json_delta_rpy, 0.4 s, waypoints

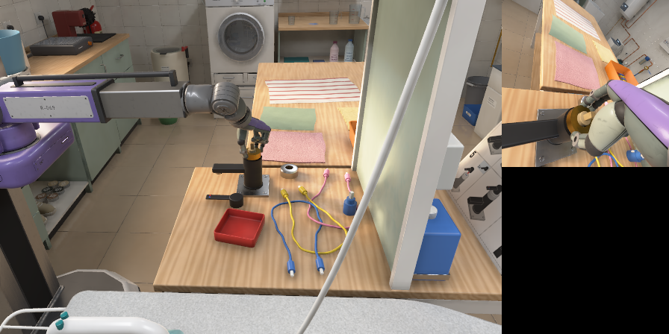R 785 10 128, 0 -1 -100, 62 79 -1, 43, tips 15 18 122, 24 76 123, 5 76 123, -8 29 65, -17 31 57. Base. Camera 847 -998 670, -6 86 -51, 100 5 -3

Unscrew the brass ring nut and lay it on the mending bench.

{"arm": {"position": {"x": -0.9, "y": 0.2, "z": -0.3}, "rotation": {"roll": 0.6, "pitch": 0.3, "yaw": 11.1}, "thumb": {"thumb_x": 0.8, "thumb_y": -0.4, "thumb_z": 0.1}, "index": {"index_x": 0.0, "index_y": 0.9, "index_z": 0.0}, "middle": {"middle_x": 0.0, "middle_y": 1.1, "middle_z": 0.0}, "ring": {"ring_x": -0.5, "ring_y": 0.0, "ring_z": 0.5}, "little": {"little_x": -0.5, "little_y": 0.0, "little_z": 0.5}}, "base": {"forward": -0.2, "left": 0.0, "turn_left": 0.0}}
